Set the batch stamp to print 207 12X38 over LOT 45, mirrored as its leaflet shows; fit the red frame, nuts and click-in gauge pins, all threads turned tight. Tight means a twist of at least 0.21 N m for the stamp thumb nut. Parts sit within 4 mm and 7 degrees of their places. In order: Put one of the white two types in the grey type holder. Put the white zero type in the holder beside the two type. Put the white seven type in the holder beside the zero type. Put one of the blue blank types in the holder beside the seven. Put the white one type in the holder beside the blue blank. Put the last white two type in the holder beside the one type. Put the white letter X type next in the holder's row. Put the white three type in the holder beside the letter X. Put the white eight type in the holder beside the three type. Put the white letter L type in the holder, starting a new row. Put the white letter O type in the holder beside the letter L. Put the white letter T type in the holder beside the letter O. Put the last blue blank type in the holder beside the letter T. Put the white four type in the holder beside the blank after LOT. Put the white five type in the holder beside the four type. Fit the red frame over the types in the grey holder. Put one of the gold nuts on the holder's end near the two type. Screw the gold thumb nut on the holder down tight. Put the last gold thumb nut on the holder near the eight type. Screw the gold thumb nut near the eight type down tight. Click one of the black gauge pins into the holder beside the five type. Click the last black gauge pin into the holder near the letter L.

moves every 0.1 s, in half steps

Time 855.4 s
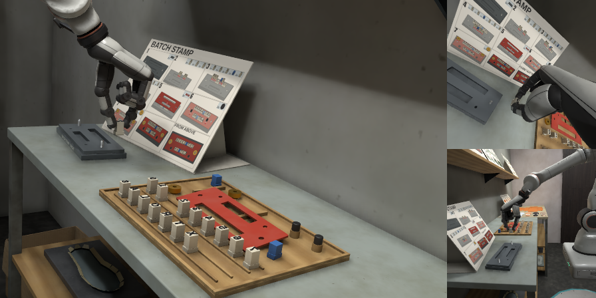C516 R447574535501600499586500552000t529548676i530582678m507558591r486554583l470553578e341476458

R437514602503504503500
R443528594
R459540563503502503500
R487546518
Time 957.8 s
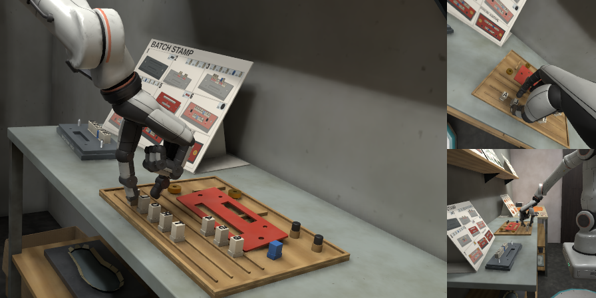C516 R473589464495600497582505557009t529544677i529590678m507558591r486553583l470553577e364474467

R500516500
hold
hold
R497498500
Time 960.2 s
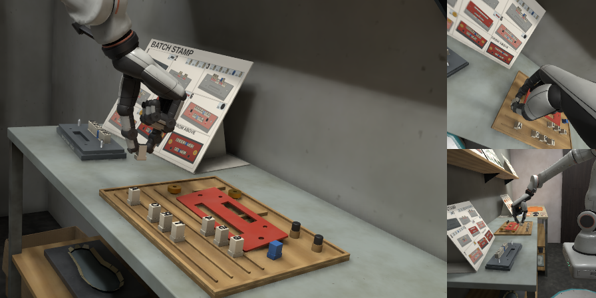C516 R466574495495600496584507554000t530550677i530584679m507558591r486553583l470553577e348474469

R448496626503502500500
R443496623504504498500
R434498621
R430500617503502500500
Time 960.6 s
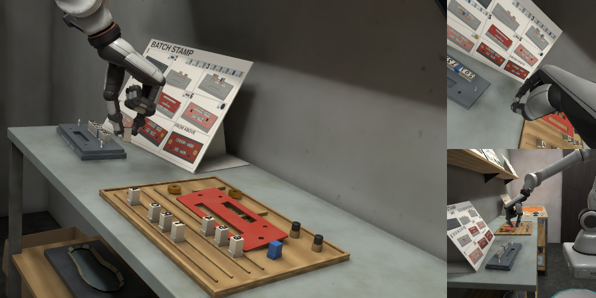C516 R453574521496600496585506552000t530550677i530584679m507558591r486553583l470553577e341475463

R424502614503504503500
R419504610
R412506604504502501500
R409510595504502501500
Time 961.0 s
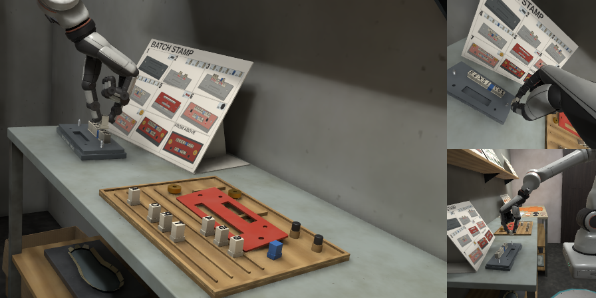C516 R435574544496600497587505550000t530550677i530584679m507558591r486553583l470553577e343476456

R415522582503502503500
R431538562502502504500
R462548527
R491546498
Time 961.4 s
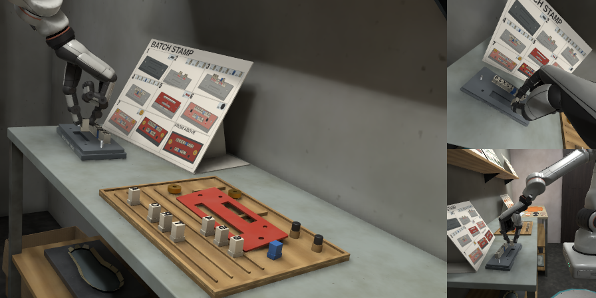C516 R424582555496600496587505549000t530550677i530584679m507558591r486553583l470553577e349475456

R504530490
R503510494
hold
hold
hold
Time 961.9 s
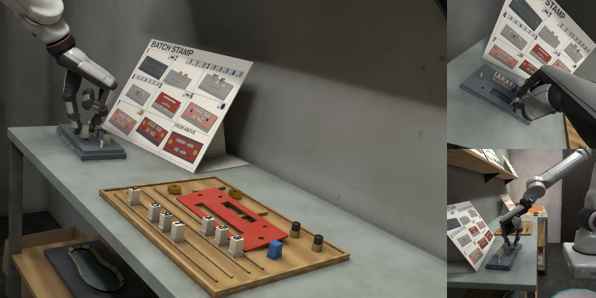C516 R424585554495600497587506549000t530550677i530584679m507558591r486553583l470553577e349475457

hold
hold
R503500497
hold
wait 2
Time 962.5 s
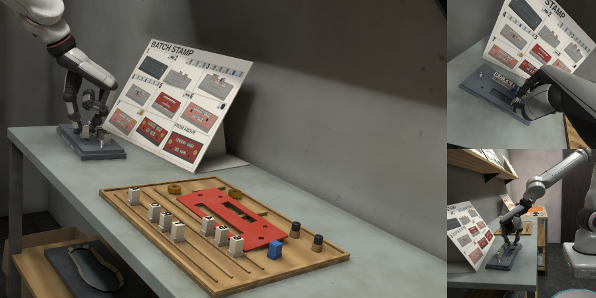C516 R424585554495600497587506549000t530550677i530584679m507558591r486553583l470553577e349475457

R498500496503494494500
R498502493505490491500
R498504493504492493500
R501504499
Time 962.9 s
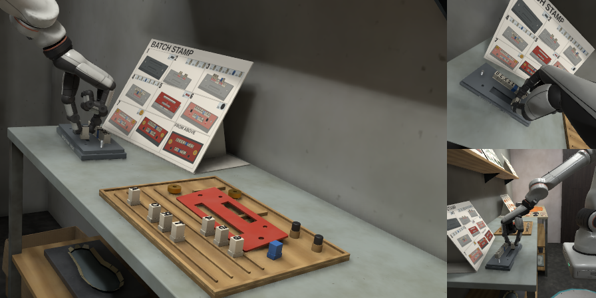C516 R424586553499600500585501553000t530550677i530584679m507558591r486553583l470553577e347475454

R503506500
R504508501
R501508499
R500508497
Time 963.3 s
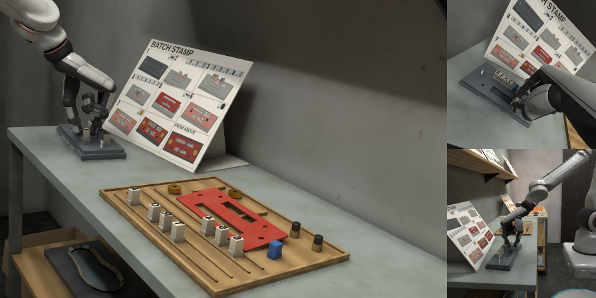C516 R425587553500600499584501554000t530550677i530584679m507558591r486553583l470553577e348475456

R500508497t498499500i501498499
R503506497i501498498
R501502499t497499500
Rt498501500i500497498
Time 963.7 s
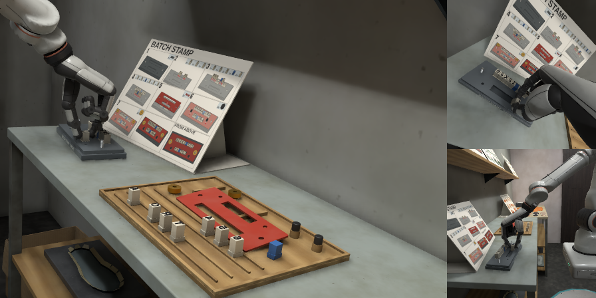C516 R425589553499600499585501553002t528548677i531583677m507558591r486553583l470553577e348475456

Rt500503500i499496500
Rt502505499
R501498499
R501490499
